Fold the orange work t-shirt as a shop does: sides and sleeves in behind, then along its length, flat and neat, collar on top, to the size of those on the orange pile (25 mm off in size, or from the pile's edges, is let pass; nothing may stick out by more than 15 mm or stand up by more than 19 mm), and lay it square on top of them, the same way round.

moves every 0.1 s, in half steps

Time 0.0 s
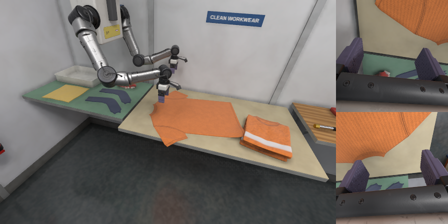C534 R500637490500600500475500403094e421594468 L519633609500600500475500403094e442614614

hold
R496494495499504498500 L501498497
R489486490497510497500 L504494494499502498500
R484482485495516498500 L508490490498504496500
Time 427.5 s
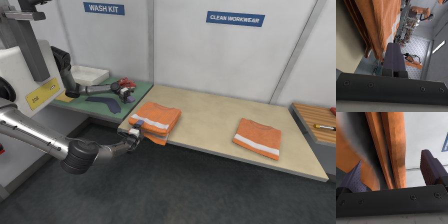C534 R467672455531502595501400502093e427621351 L445658513579527445520404482000e327651533

R494520477 L515498524518520505500
R493518475496500500500 L515500524518522505500
R493512475 L516500526519522507500
R493508475e500492480 L517498527519522507500
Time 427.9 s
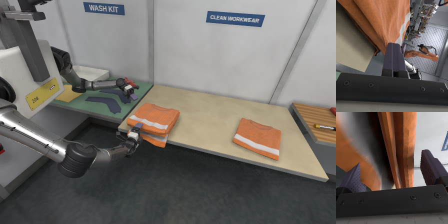C534 R466674450531502595501400502094e426622348 L448658518568538437520408466000e336646543

R490504469e500490476 L517498527518524505500
R490500463 L517498527518524505500
R488496455496500502500 L518498529519524507500
R487490449494500501500 L516498530520524506500
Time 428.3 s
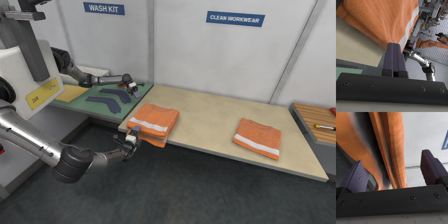C534 R464675442531504595502400503094e426620341 L452657525554550432516415450000e346639552

R486482440494502501500 L516498530520524506500
R483476435495506503500e485474430 L517498532519524507500
R481474434493508503500e482472427 L519496531519524507500
R482474436493508503500 L519496531520524506500
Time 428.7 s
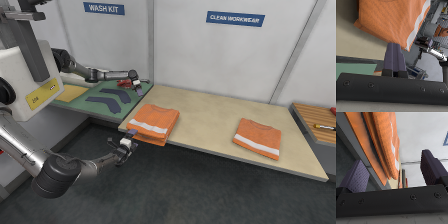C534 R460670429535509593504400509094e422614326 L456657532538562432509424436000e357631558

R483474435493506503500 L517498532520524506500
R482474436493506503500 L517500532519522507500
R482474436493508503500e466472436 L522508525518522505500
R483474435493508503500 L526518519520522504500
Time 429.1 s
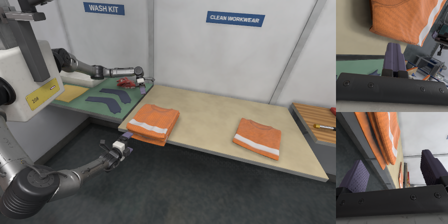C534 R456664414540516590507401514094e415609310 L460657538524573436500434425000e368626560

R488470435495510503500 L529520515520522506500
R492468435495512503500 L528520513519522507500
R491468436495512503500e458468447 L528520513516522506500
R491466436495512504500 L526518514516520506500
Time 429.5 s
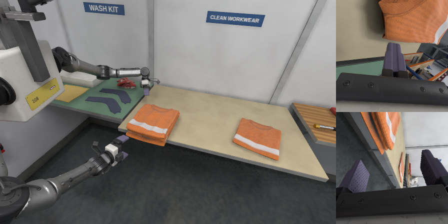C534 R454657400547521586510402518094e406603297 L466662542510582443489444418000e381624556

R493466437495512504500 L526516514517518503500
R493468437495512504500 L524516513517518503500
R491468436495512503500 L522516514515518504500
R492466435495512503500 L523516512513518505500
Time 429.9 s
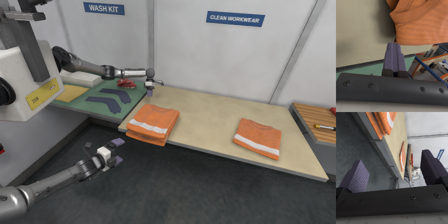C534 R452650386554526580515403521094e395595287 L471665545500588453478454414000e391622552

R492466435495512504500 L523514512513516505500
R492466435495512504500 L520512511512514503500
R491466436495512503500 L517512512512514503500
R491468438495514503500 L516512510512514503500
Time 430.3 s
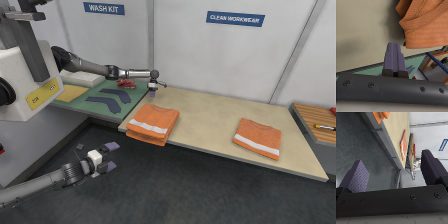C534 R450643371561530573520405523094e382587279 L476668547492592461470461413000e400620548

R493468437495514504500 L518510510510512502500
R493468442495512504500 L515508509508510503500
R494480463 L509506505
hold
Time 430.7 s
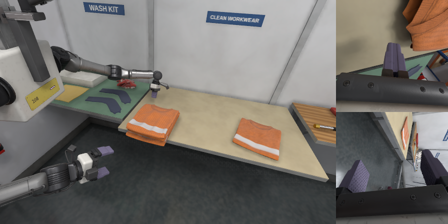C534 R449636360566534567524406524094e371582275 L479670549487594467464465414000e406618544

L499500503502500499500
hold
L499500498
hold
